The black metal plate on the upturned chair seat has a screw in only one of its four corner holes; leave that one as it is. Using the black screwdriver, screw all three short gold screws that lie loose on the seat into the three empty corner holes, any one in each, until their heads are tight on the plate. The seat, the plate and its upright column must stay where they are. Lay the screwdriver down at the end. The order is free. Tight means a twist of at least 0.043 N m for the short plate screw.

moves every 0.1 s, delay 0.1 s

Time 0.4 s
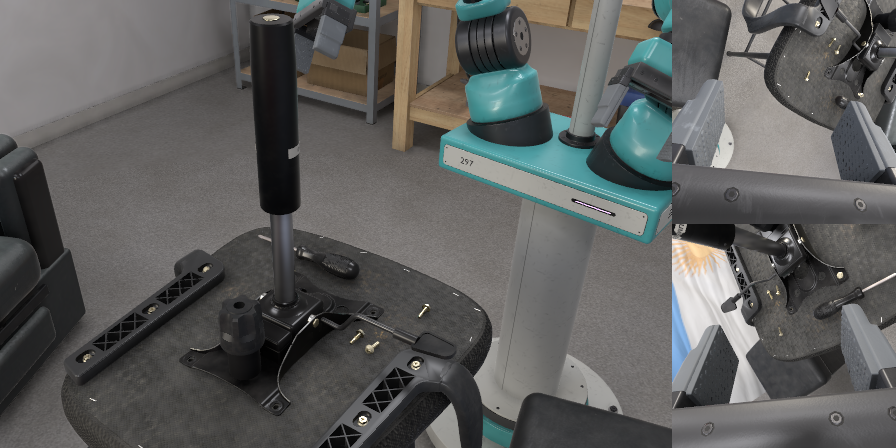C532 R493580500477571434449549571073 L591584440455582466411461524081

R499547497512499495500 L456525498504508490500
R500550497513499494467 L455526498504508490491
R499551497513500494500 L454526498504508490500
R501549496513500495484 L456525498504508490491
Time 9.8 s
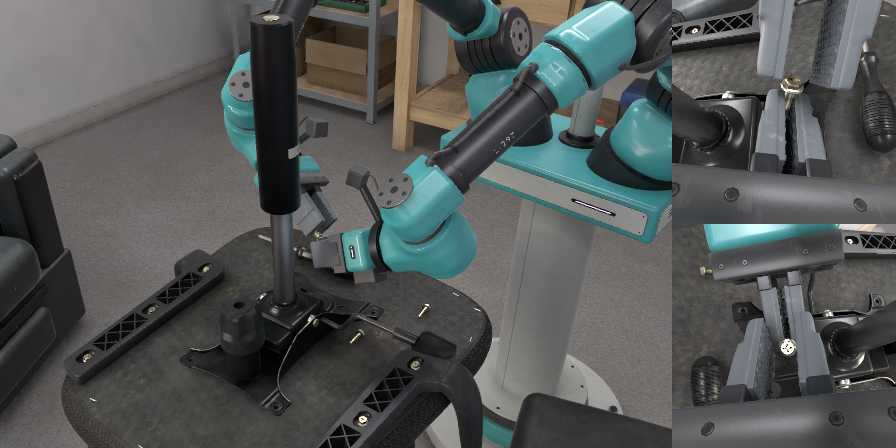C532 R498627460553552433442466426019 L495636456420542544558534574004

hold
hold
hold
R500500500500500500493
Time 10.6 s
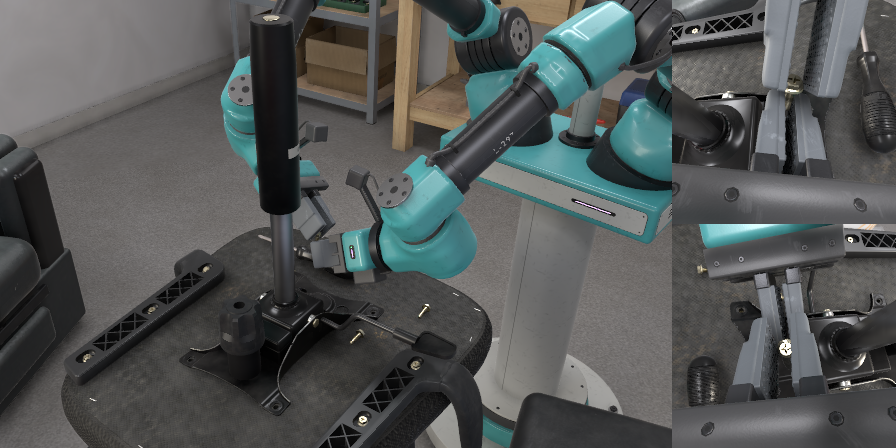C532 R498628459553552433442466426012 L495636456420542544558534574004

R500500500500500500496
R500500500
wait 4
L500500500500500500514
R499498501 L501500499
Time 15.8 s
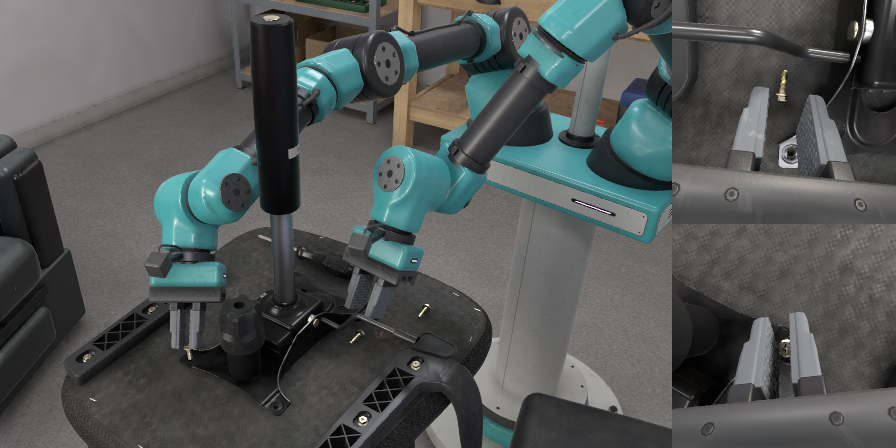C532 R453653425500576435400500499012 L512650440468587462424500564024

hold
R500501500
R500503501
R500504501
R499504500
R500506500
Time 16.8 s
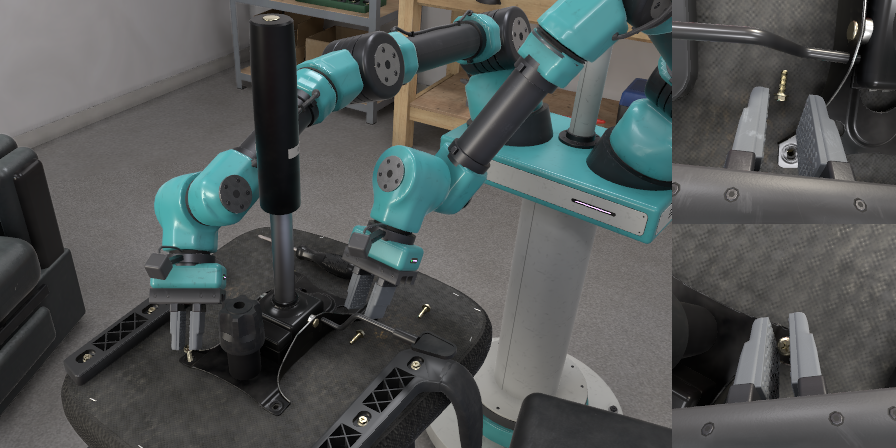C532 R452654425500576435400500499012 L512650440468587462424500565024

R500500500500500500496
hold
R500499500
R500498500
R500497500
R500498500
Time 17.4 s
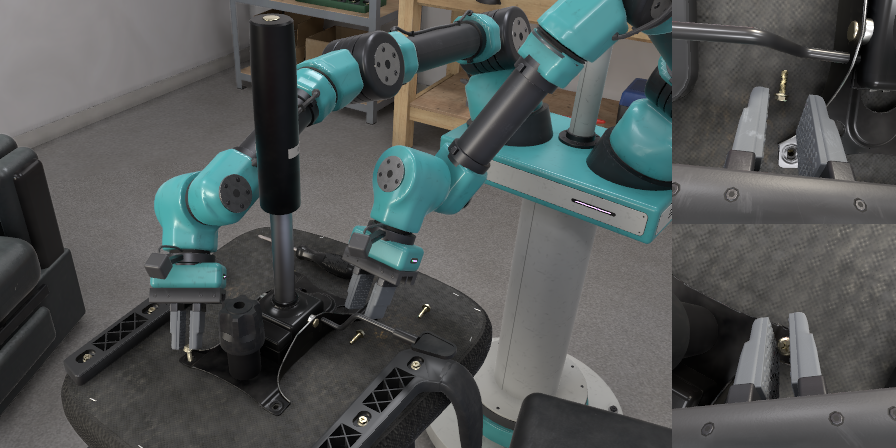C532 R453654425500576435400500499012 L512650440468587462424500564024

hold
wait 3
R500501500
R500503500
R500505500
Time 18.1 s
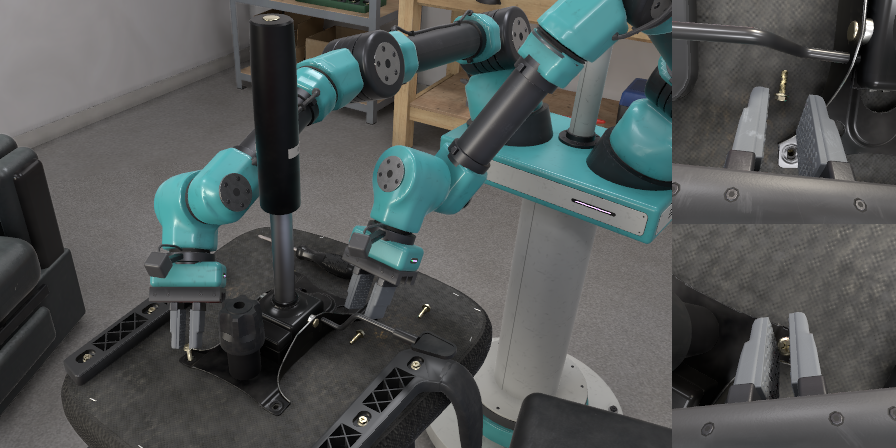C532 R453654425500576435400500499012 L512650440468587462424500564024

R500505500
R500505500
R500505500
R500505500
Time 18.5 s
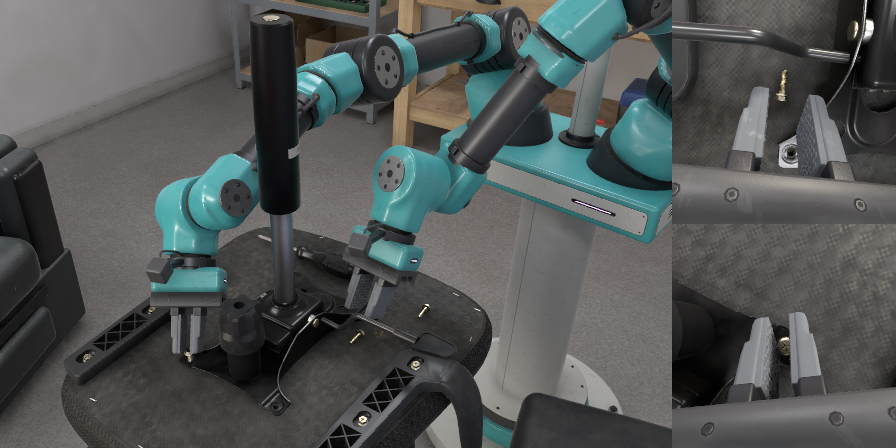C532 R453656425500576436400500499012 L512650440468587462424500564024

R500500500
hold
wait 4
R500500500500500500510
R500500500500500500507
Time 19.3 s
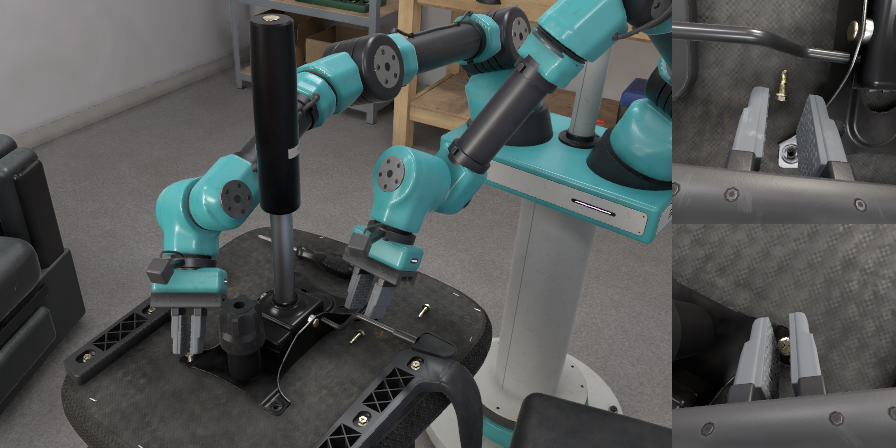C532 R453656425500576435400500499012 L512650440468587462424500564024

hold
hold
R500497501 L499502499500500500493
R500486505 L497508496
R500476509 L496512495
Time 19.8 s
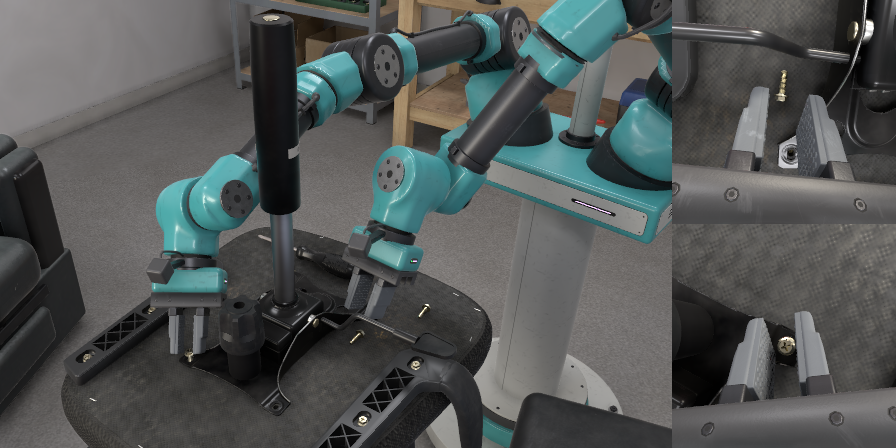C532 R453656426500576435400500499019 L512650440468587462424500564024

R500473510 L498508496
R500476509
R500483506
R500489504
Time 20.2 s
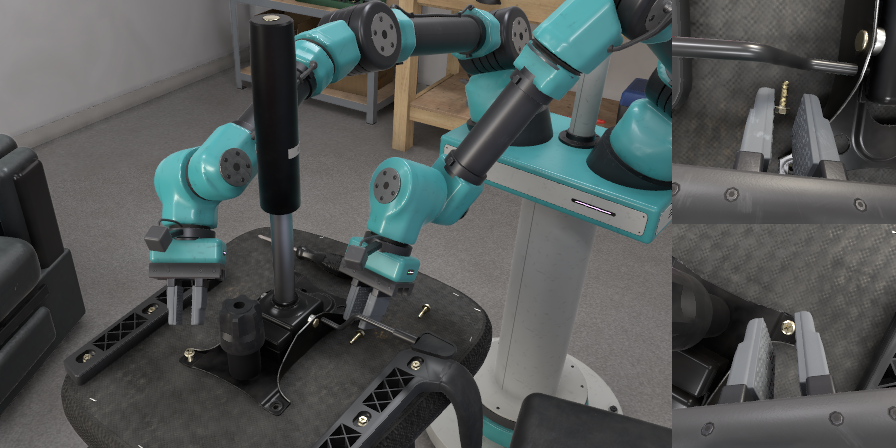C532 R453645429500576435400500499019 L511654438468587462424500565017

R500495502
hold
hold
hold
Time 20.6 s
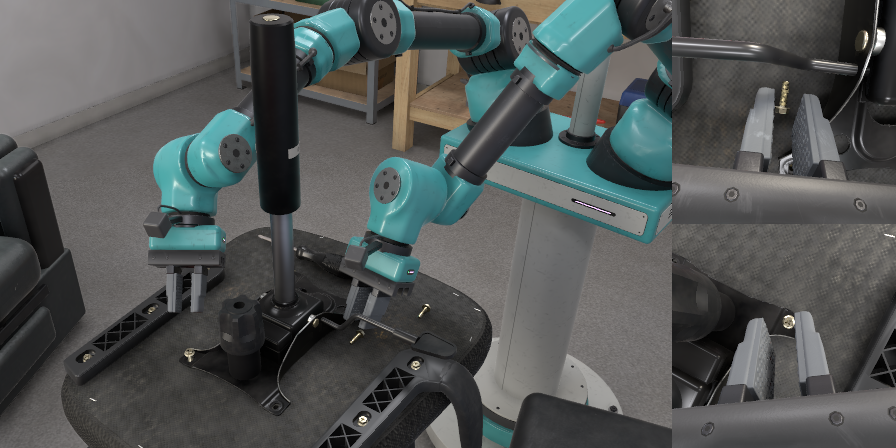C532 R453642430500576435400500499019 L511654438468587462424500565017

L499501500
L498502499500500501500
L498504498
L498505498
L498505498500501500500
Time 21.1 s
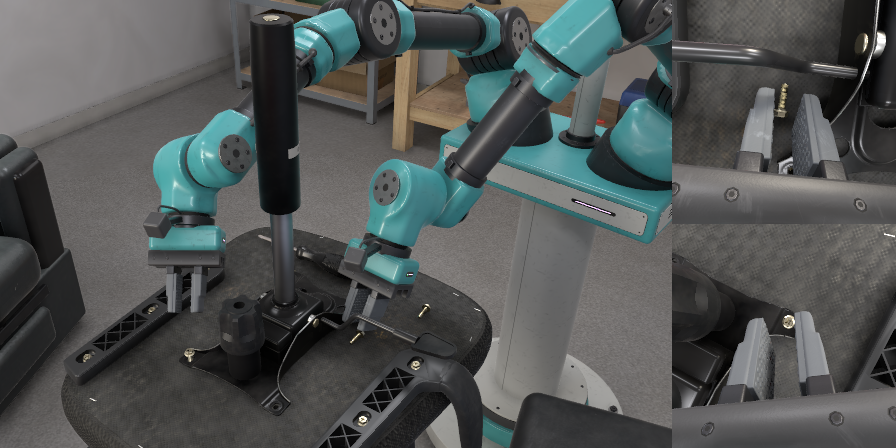C532 R453642430500576435400500499019 L510655438468587462424500564017

L498505498
L498505498
L498505498
L498504498
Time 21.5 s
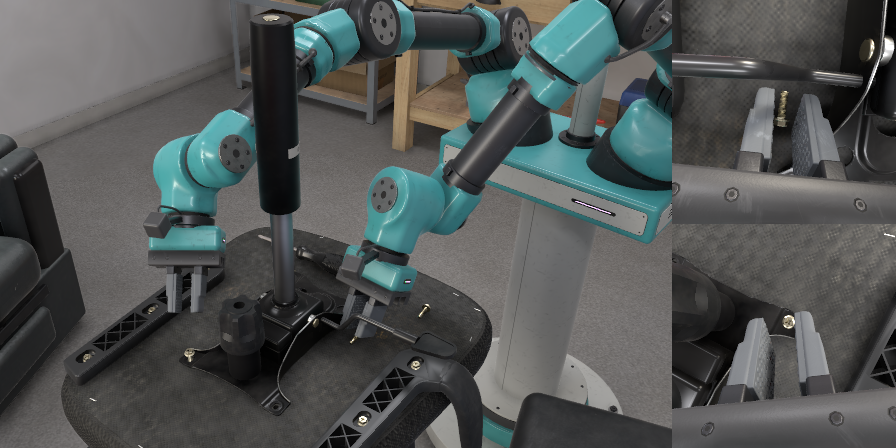C532 R453642430500576435400500499019 L509657437467587462424500565017

L499503499
hold
L500500500
hold
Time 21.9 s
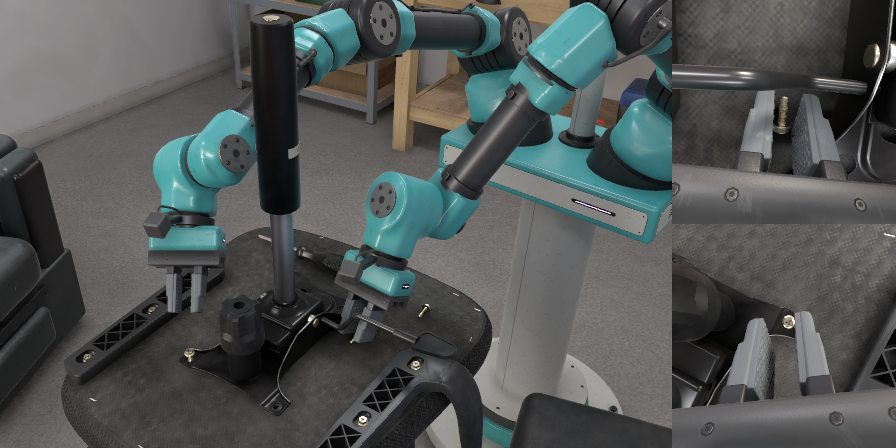C532 R453642430500576435400500499019 L509658437467587462424500565017

L500500500500500500496
hold
L500500500500500500496
L500500500500500500496
hold
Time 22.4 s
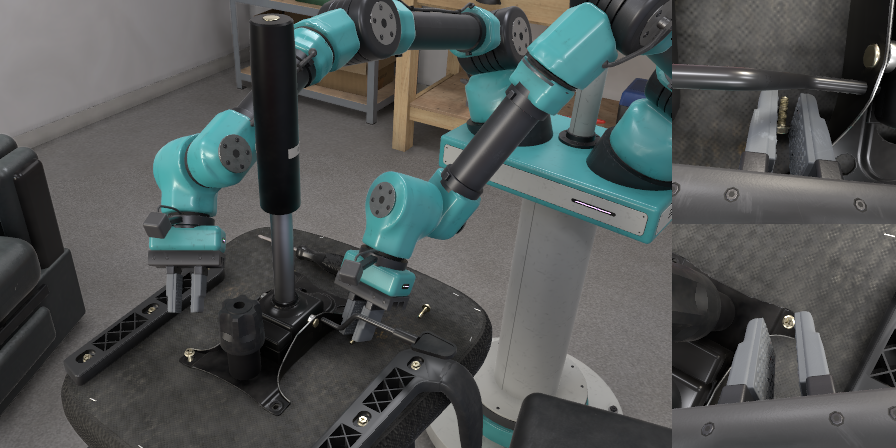C532 R453642430500576435400500499019 L509658437467587462424500565013

L500500500500500500497
L500500500500500500497
L500500500500500500497
L500500500500500500497
L500500500500500500497
L500500500500500500497
L501498501500500500497
L505492505500500500497
L511486510500500500497
L520482517500500500497
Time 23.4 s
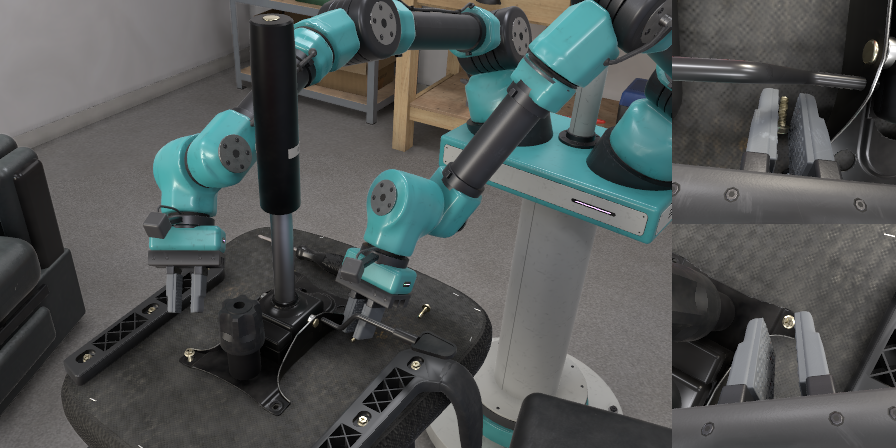C532 R453642430500576435400500499019 L510657437467587462424500565012

L527483524500500499497
L530488530500500499497
L528498534500500500497
L522509537501500500497
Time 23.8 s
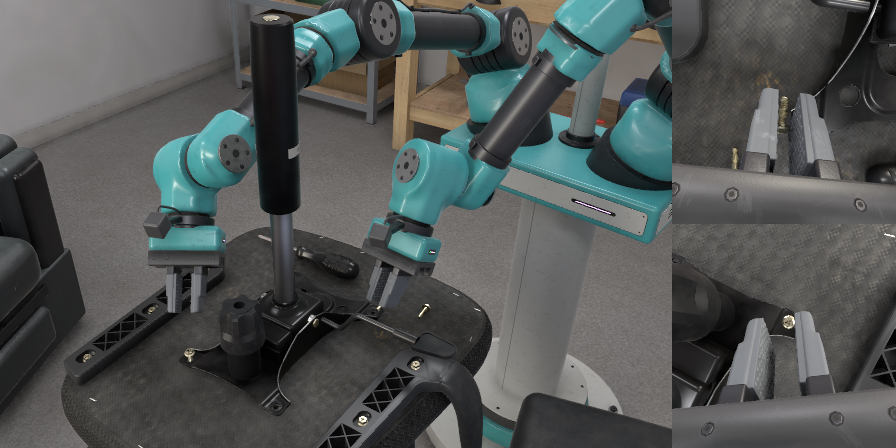C532 R453642430500576435400500499019 L520650447468587462424500565012

L516517536501500500497
L509519525500500500497
L505517514500500500497
L502511506501500500505
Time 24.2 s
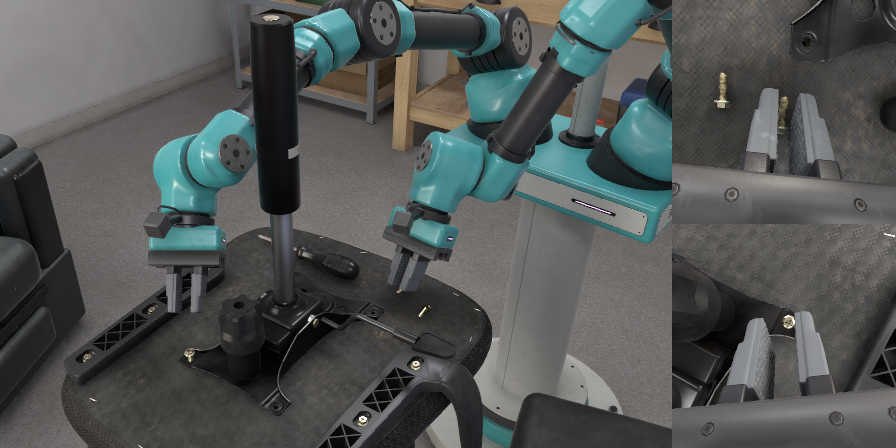C532 R453642430500576435400500499019 L527655461467587462424500565012

hold
hold
L500500500500500500510
L500500500500500500506
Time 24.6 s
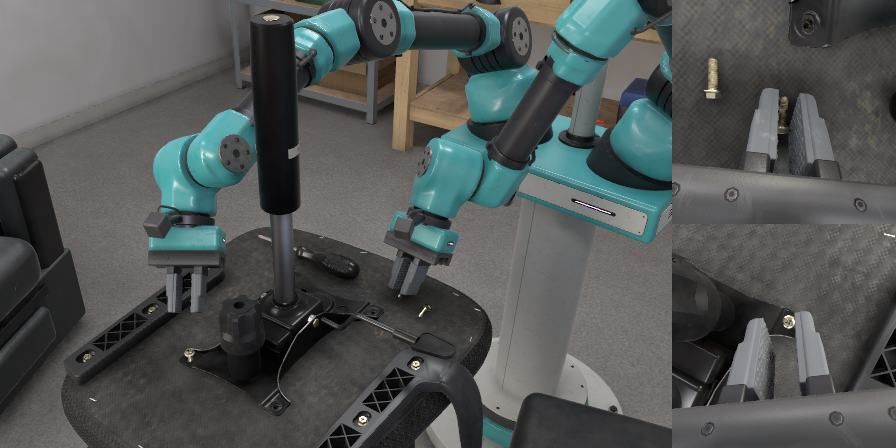C532 R453642430500576435400500499019 L528658463467587463424499565012

L500500500500500499503
L499497498
L497493496501500498503
L496492496504500496500
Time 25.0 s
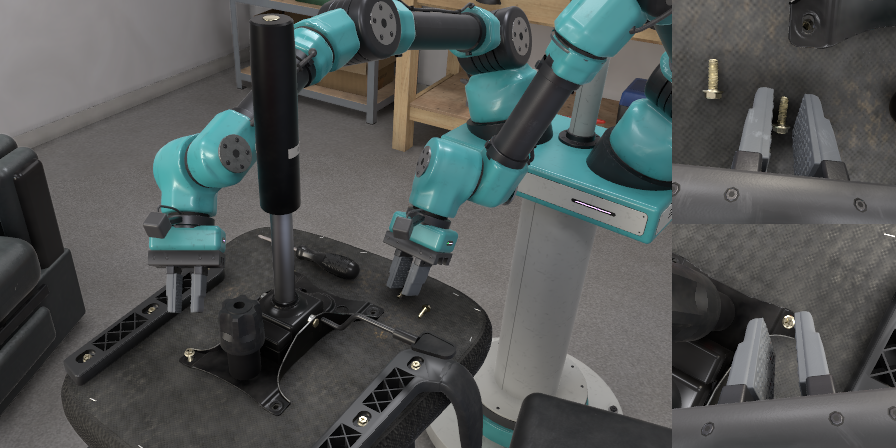C532 R453642430500576435400500499019 L527658463468587463424500565018

L497493498507499494500
L499495498508499493500
L499496498508500493504
L499496498507500493500
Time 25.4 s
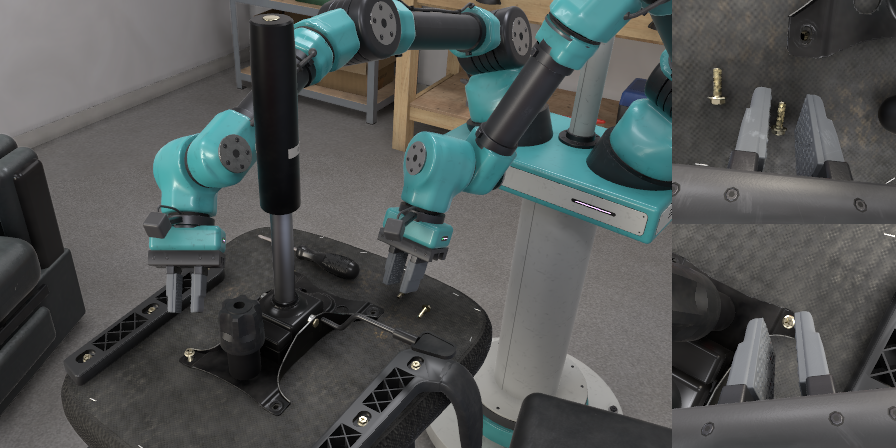C532 R453642430500576435400500499019 L526655461475592471424500565021

L500496499506500493500
L499496500506500494500
L499496499507499493500
L500496499506499494500
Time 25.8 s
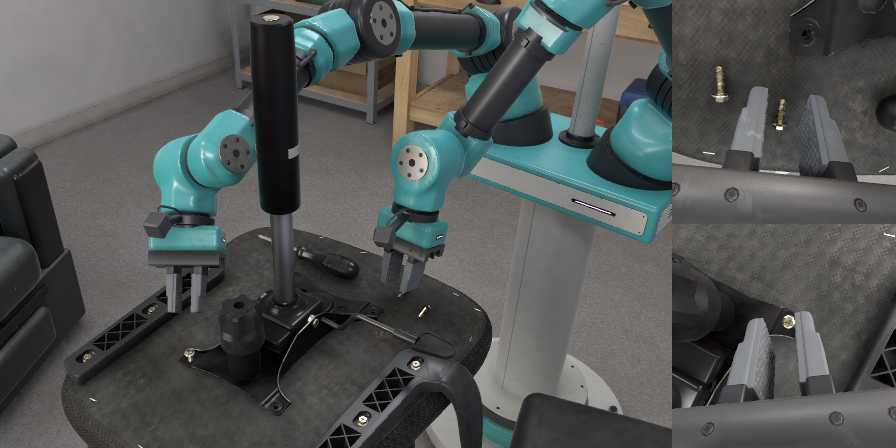C532 R453642430500576435400500499019 L526653461484597481424500565025

L500497500505500495500
L500498500503500496500
hold
hold
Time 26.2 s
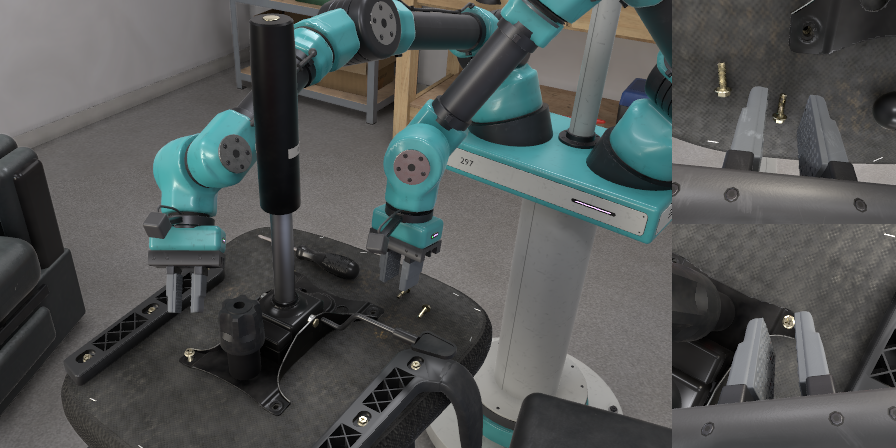C532 R453642430500576435400500499019 L526652461491599488424501565025

L500502500500500500496
L500511500501500501500
L499519499501499501496
L499517499
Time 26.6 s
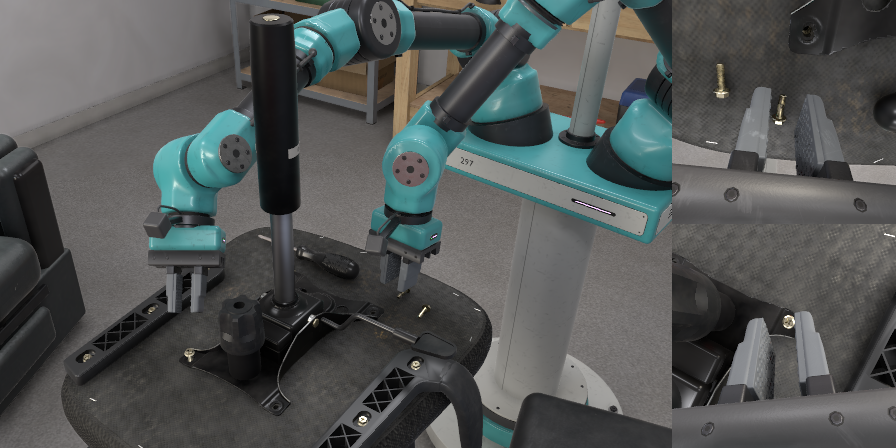C532 R453642430500576435400500499019 L526654461491599489424500564021

L499511499500499500496
L500508499
L500505499
hold
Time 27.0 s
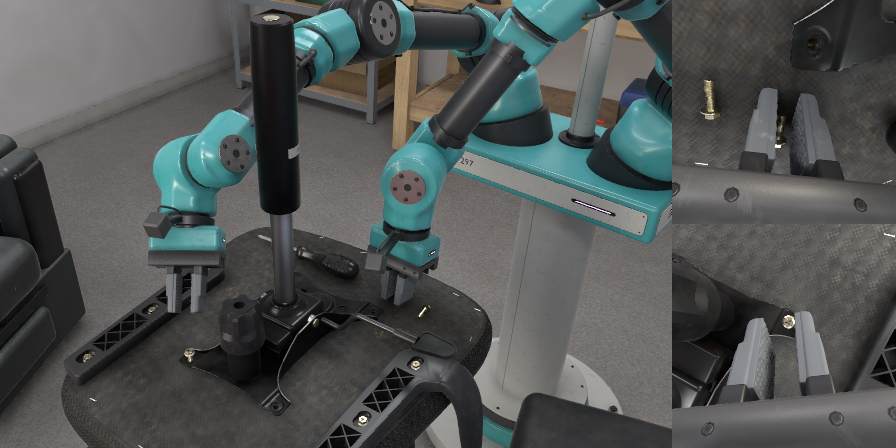C532 R453642430500576435400500499019 L525659460491599489423500563013

L500501500
hold
L500500500
L500500500500500500486
hold
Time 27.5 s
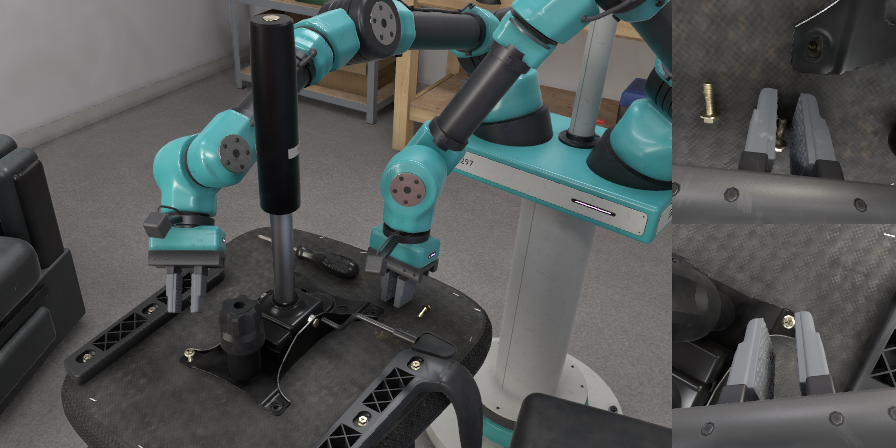C532 R453642430500576435400500499019 L525660460491599489423500563013

hold
hold
hold
hold
L501489501
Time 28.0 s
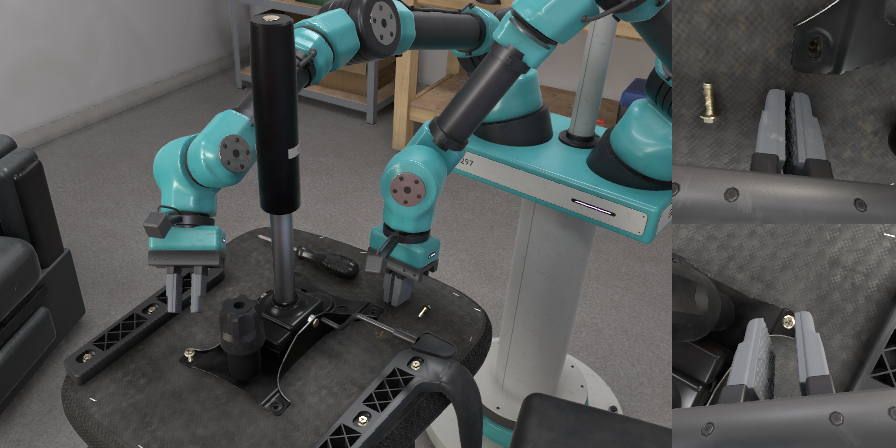C532 R453642430500576435400500499019 L525660460491599489423500563004

L502479502501499499500
L502478502505494498500
R501500501 L501483502511488496500
R508496506500498499500 L500484502517483494500
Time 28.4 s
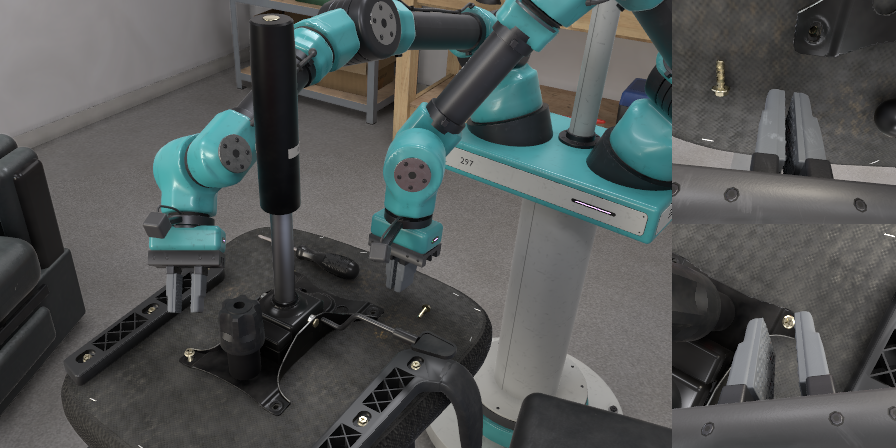C532 R453642430500576435400500499019 L526653461493600494419498558004

R517490514499496498503 L499485503521479493500
R528484523498494496500 L497486504523477493500
R536481529497493495500 L496486503524476492500
R540478533497492495500 L495486502525475492500
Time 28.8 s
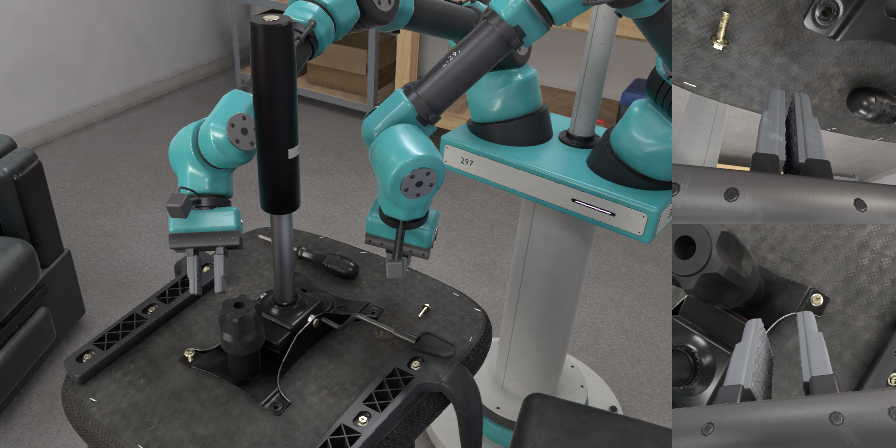C532 R462638438507575434400504493022 L525646462500597525404493529004

R540479533497492495500 L494486501524476493500
R541478533497491495500 L494487499524476492500
R541479532497491495504 L493487498524476492500
R542479530497491495500 L491487498524476493500
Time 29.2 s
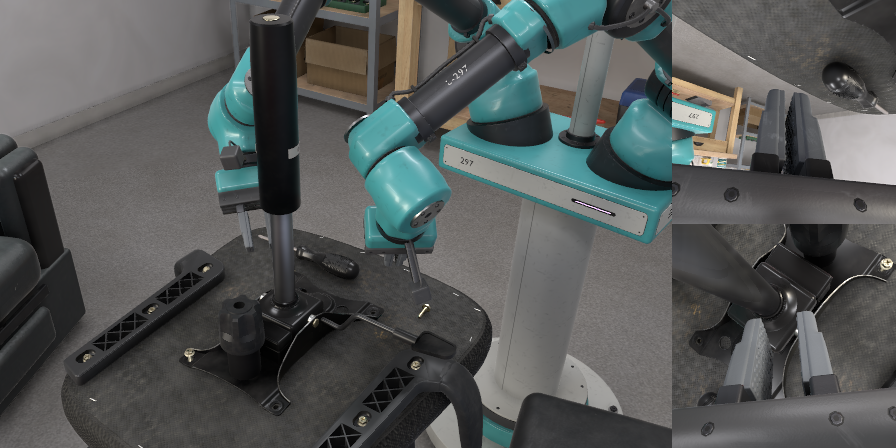C532 R479628452520570432402509481022 L523640462495582557400500491004

R544479528497491494500 L491487497523476493500
R548481521497491494500 L493490497519480494500
R552484514497491495500 L495493498514486496500
R553493505498491495500 L497496499507493498500
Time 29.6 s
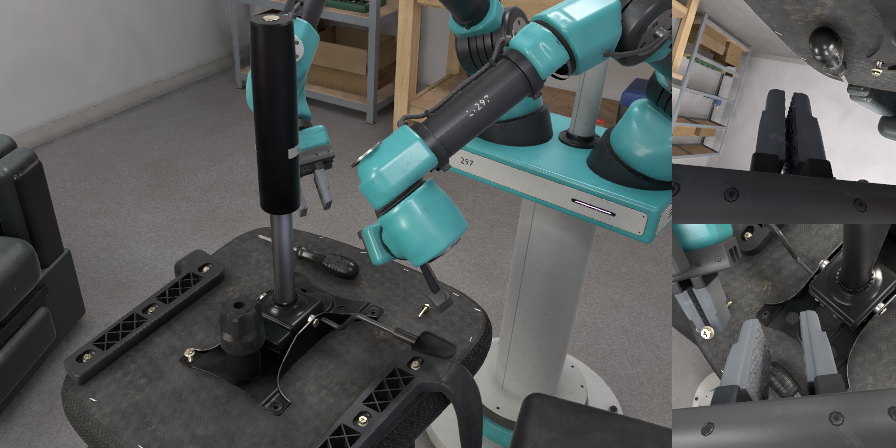C532 R499620463533565432406515469026 L519635461480562576409516463004

R551503498498492495500
R536514494498495497500
R519519494 L500500500500500500500
R507513496500499499500
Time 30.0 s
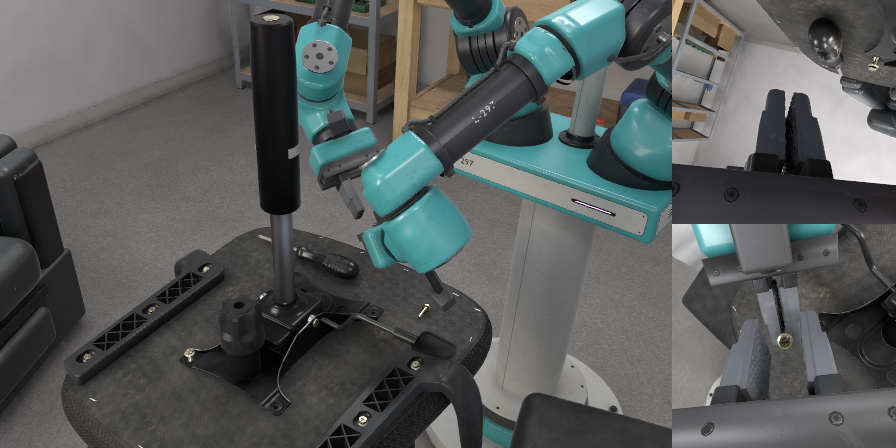C532 R516623463542561433410518460026 L519634461478560577410519460004

hold
R500501500
hold
R500501500500500500493
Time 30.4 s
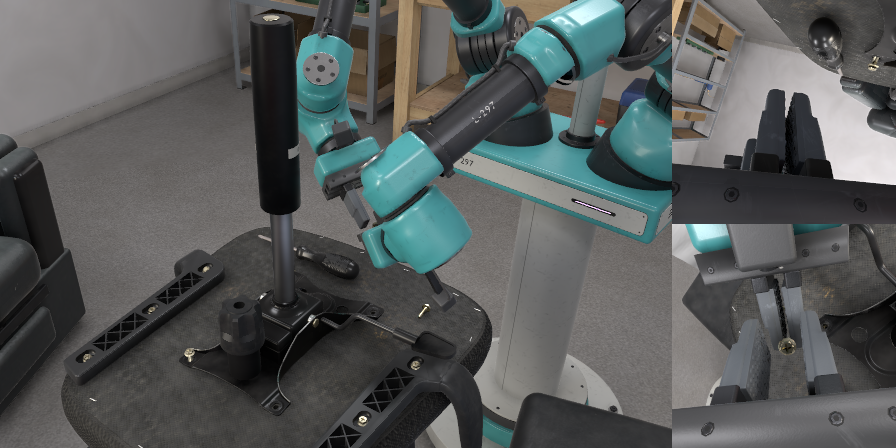C532 R518625462543561434411519460026 L519634461478559577410519460004

R501502500
R501505499
R501505499
R501504500
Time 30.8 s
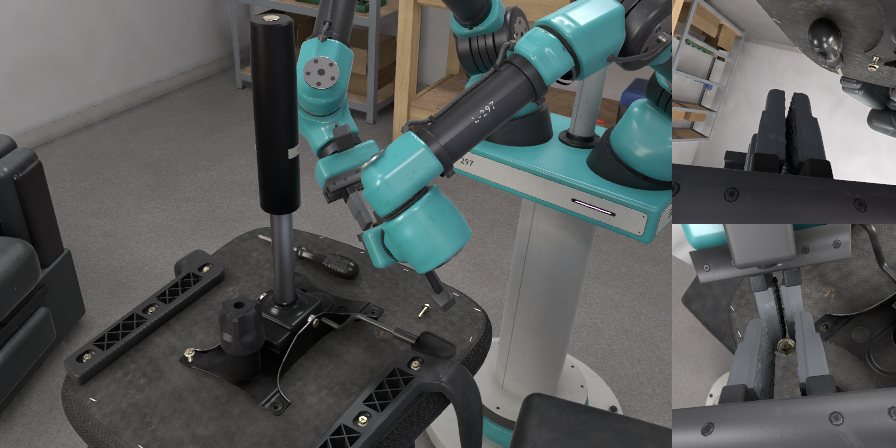C532 R518626462543561434411519460019 L519634461478560577410519460004

hold
hold
hold
R500500500500500500493
hold
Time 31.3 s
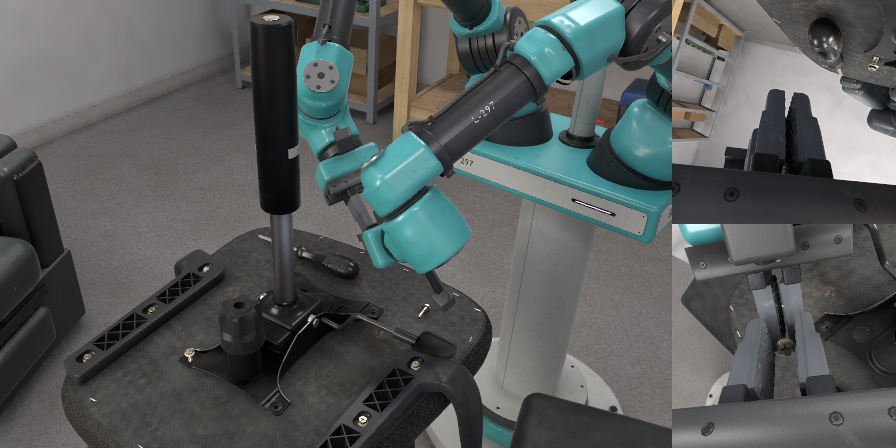C532 R518627462543561434411519460019 L519634461478560577410519460004

hold
R500500500500500500495
hold
R500500500500500500496
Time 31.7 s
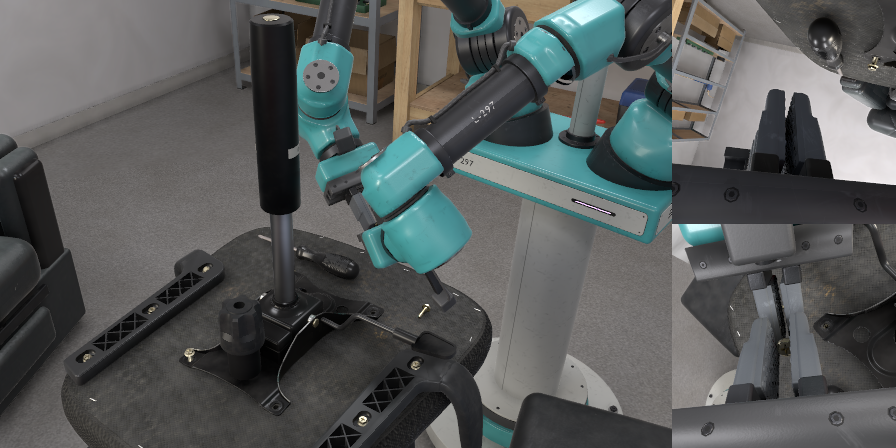C532 R518627462543561434411519460012 L519634461478560577410519460004

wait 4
L500500500500500500514
R499499500 L501500498
R497496498502500501500 L505501490499499500500
R495497495504500504500 L512501481496499500505
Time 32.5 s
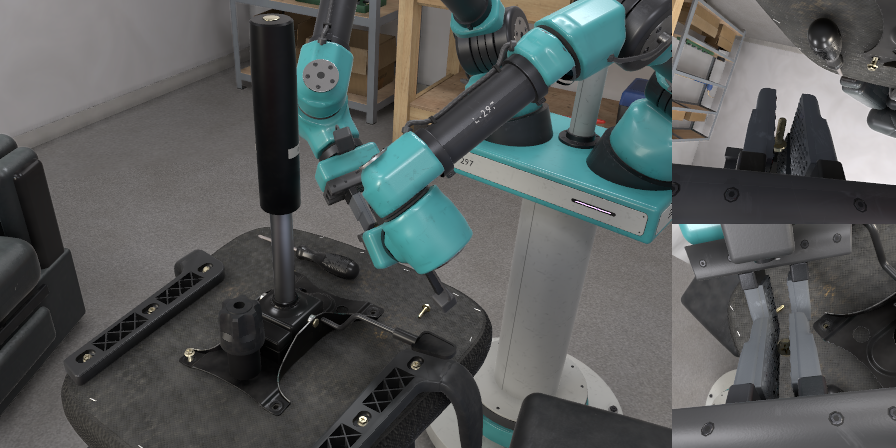C532 R518627462543561434411519460012 L519634460478560577410519460018

R498516485508500510500 L524500473489497499500
R501538477512500516500 L534499469482495499500
R504547477513501517500 L539498469480495499500
R502546482512501517500 L539497473480496499504
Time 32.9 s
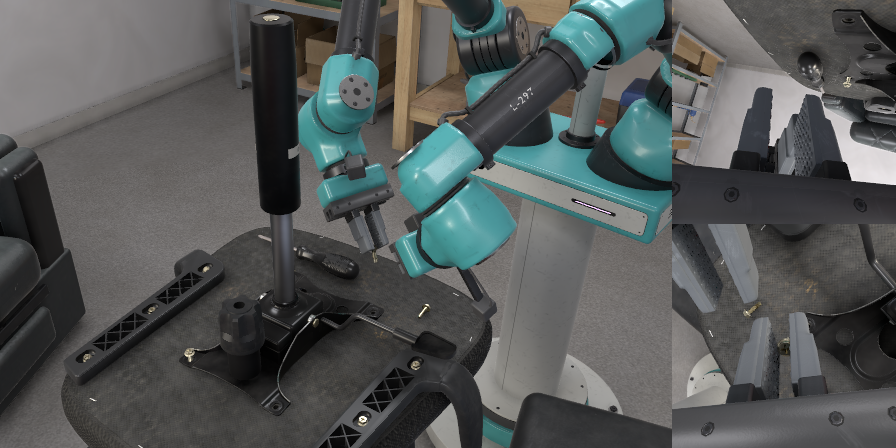C532 R517636455532576444408510461012 L531634449474573563413511452020

R501539489508501512500 L539497474480495499500
R502532494504501506500 L542496472479495499500
R501520499 L544496471479495499500
R500508500500500501500 L544495471479495498500
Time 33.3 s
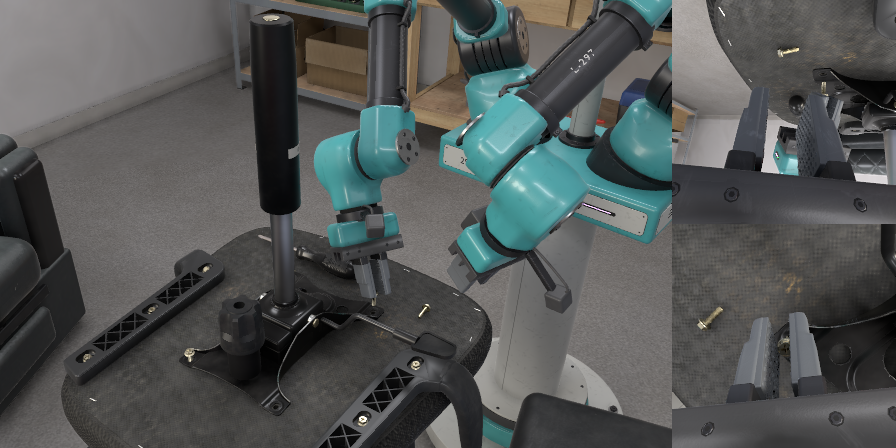C532 R518652451520585451407501463012 L549633437472589537417497444024

L544494471479494498500
L544495471479494499503
R501500500 L542496472479495499500
L538496475481495499500
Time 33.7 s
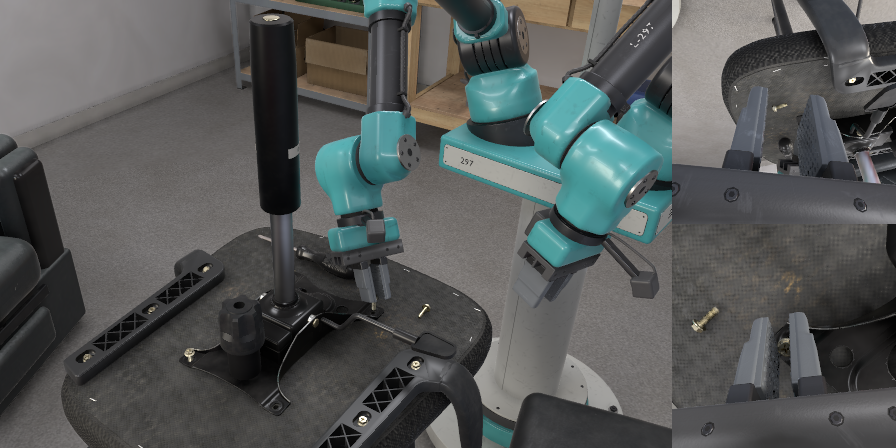C532 R518652451520585451407500463012 L568630424472596505422480441027

L530496481485496499500
L520497487490497499500
L511499492495499499500
L504500497498500500500
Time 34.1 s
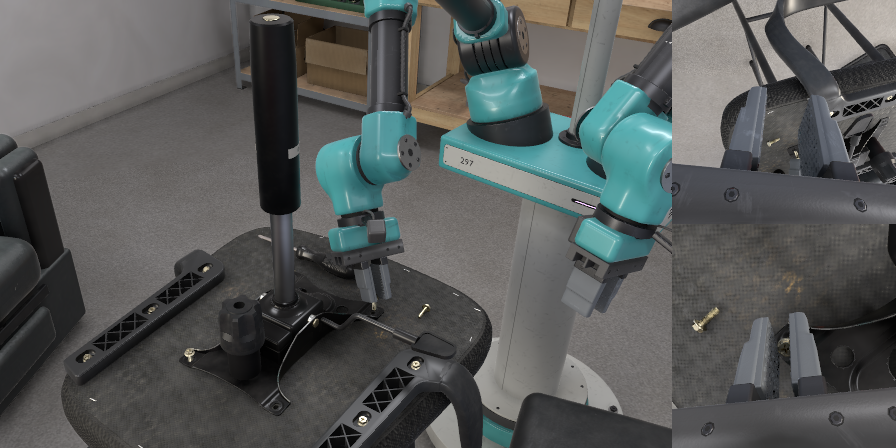C532 R518653451520585451407500463012 L579629417474595485425470442027

L501500499
hold
hold
R499502501
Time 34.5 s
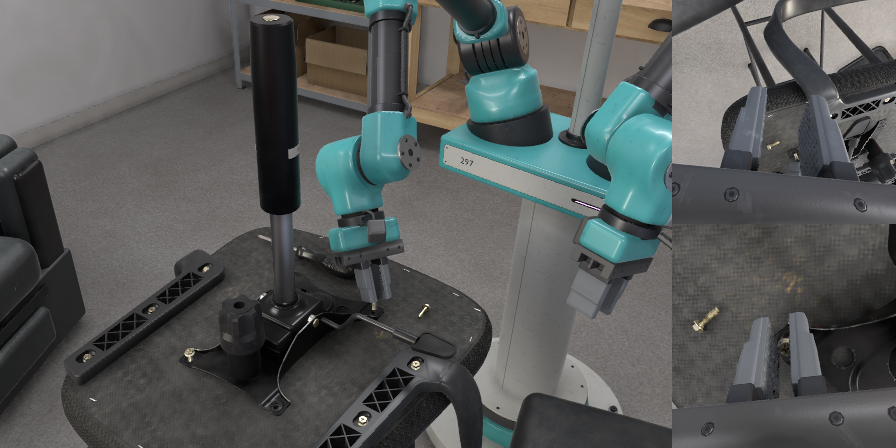C532 R518652451520585451407500463012 L580629416474595484425469442027

R499504502
R499504502
hold
hold
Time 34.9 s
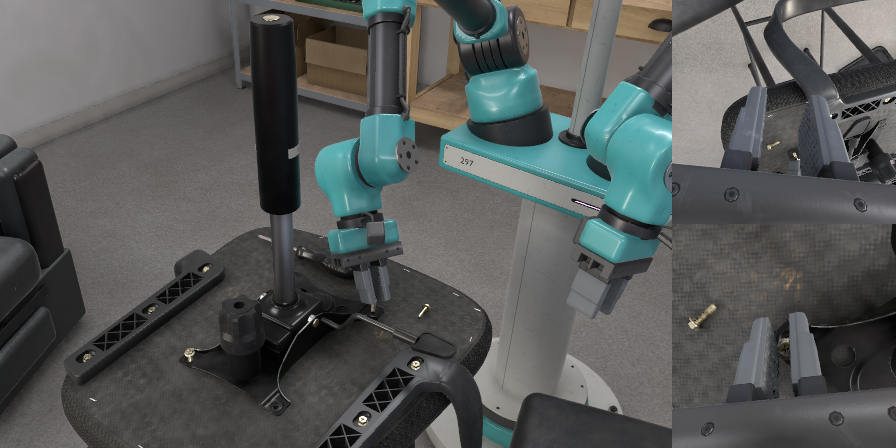C532 R518654451520585451407500463012 L580629416474595484424470442027

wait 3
R500502500
R500504500
R500505500
R500505500
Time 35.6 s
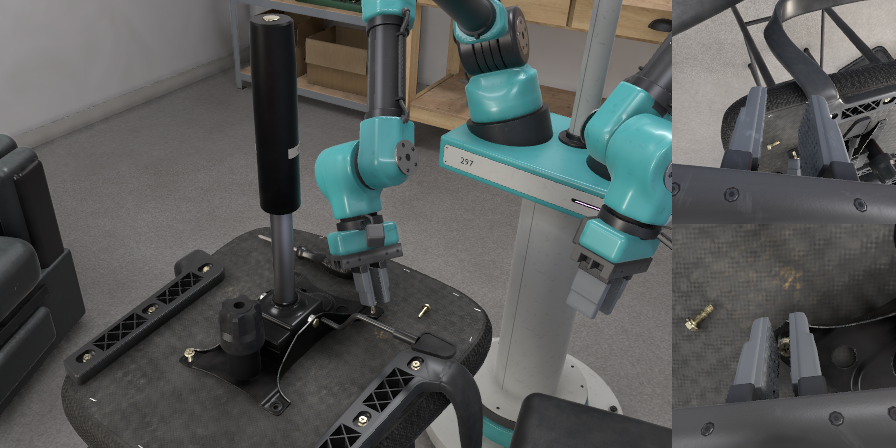C532 R518655451520585451407500463012 L580629416474595484424470442027

R500505500
R500505500
R500504500
R500500500
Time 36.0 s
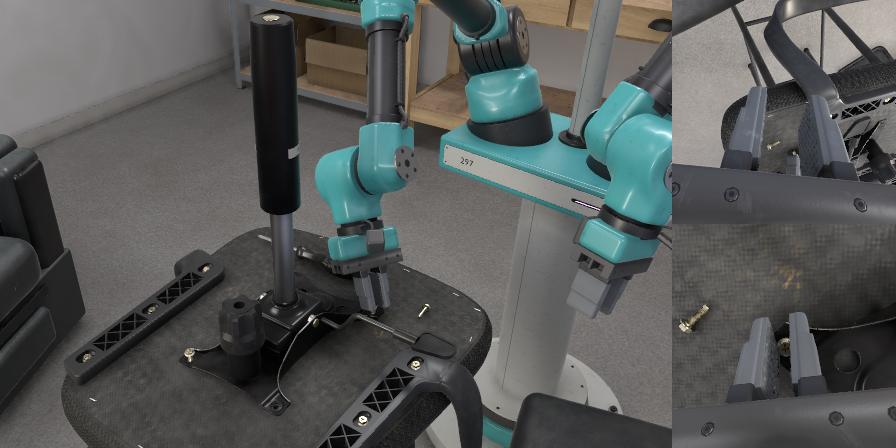C532 R518657451520585451407500463012 L580629416474595484425470442027

hold
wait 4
R500500500500500500510
R500500500500500500507
hold
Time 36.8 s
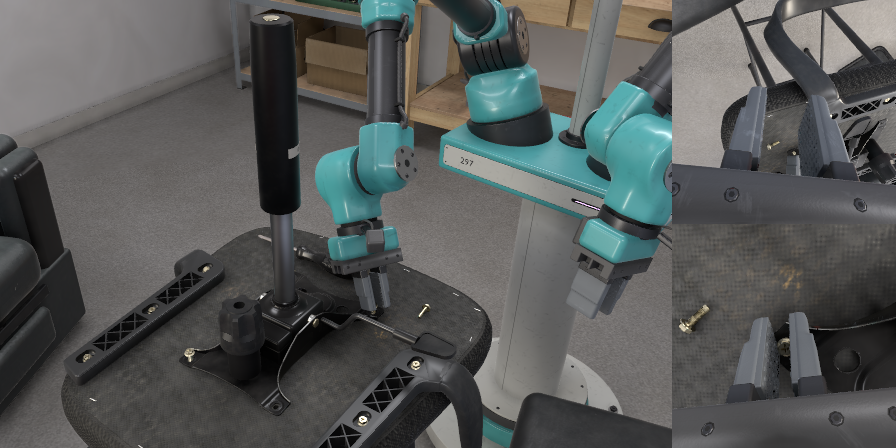C532 R518657451520585451407500463012 L580629416474595484424470442027

hold
hold
R499493502
R499483504
R501478504500490503500
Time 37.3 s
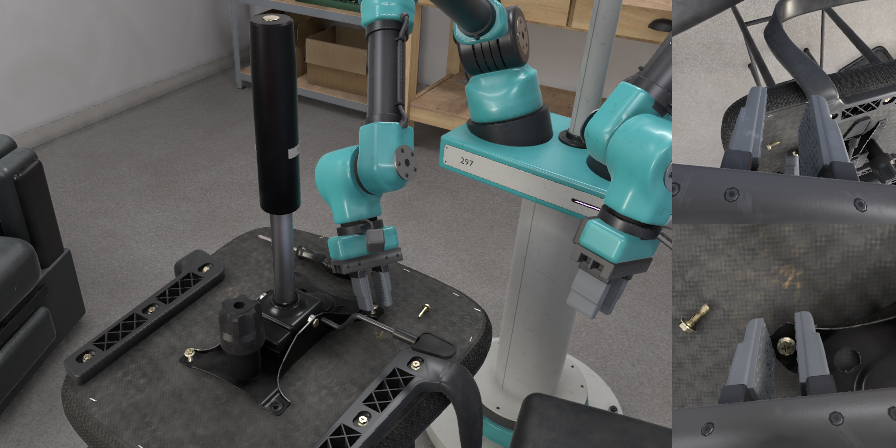C532 R518656452520585451407500463019 L580629416474595484424470442027

R504481503501475508503
R508486501502464511500
R510490500502461512500
R511492499501460513500
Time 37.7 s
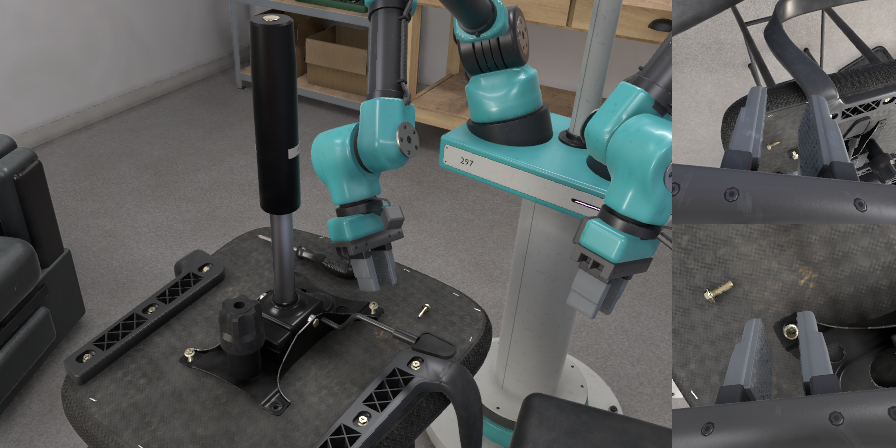C532 R519648453525588460424492436022 L580629416474595484424470442027

R512494498501460513500
R513496497502460513500
R512497496502460513504
R511498496501461512500
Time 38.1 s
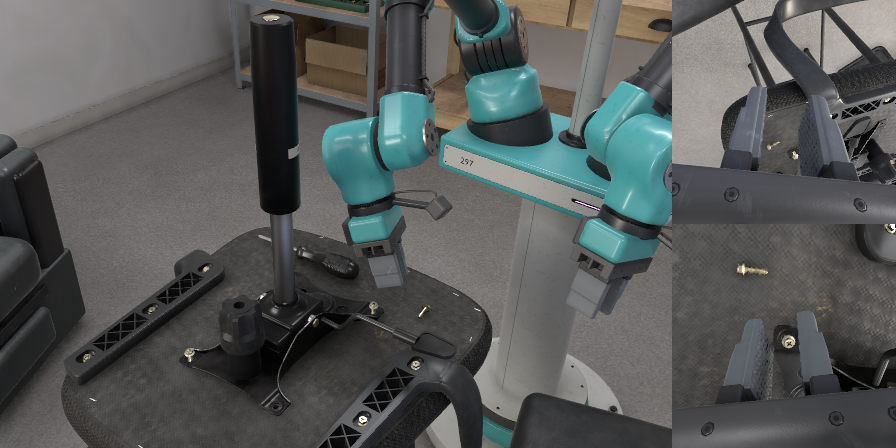C532 R524645452527594478477484404022 L580629416474595484424470442027

R511499496501460512500
R511500496502460513500
R511502495502460513500
R510505495501460513500
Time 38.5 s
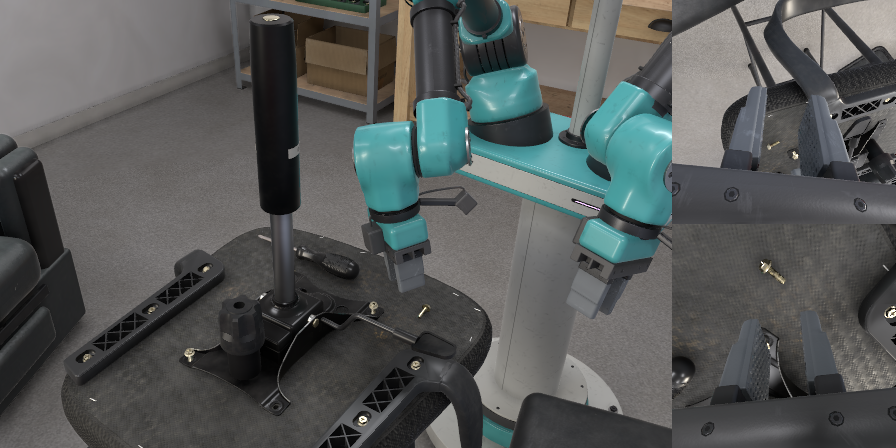C532 R529644451517598494538487409026 L580629416474595484424470442027

R508508496501461513500
R506513497501471509500
R504521498500487504500
R502519499500497501500
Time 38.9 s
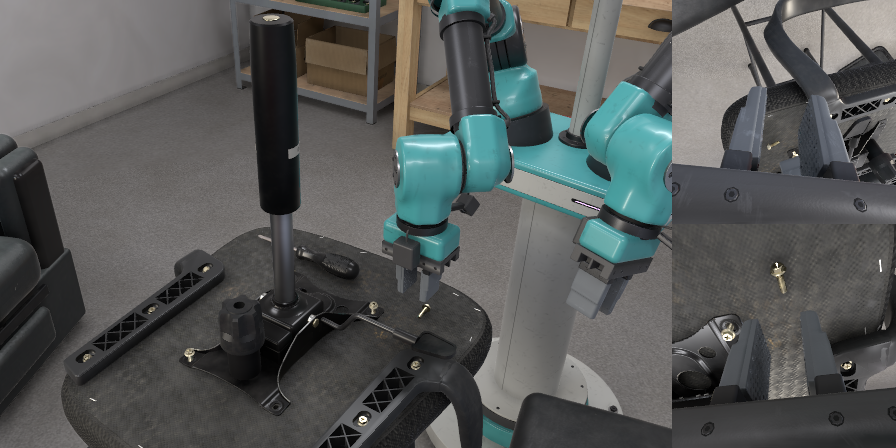C532 R533648449501600500581499442026 L580629416474595484424470442027

R500508500
R500501500
hold
R500500500500500500493
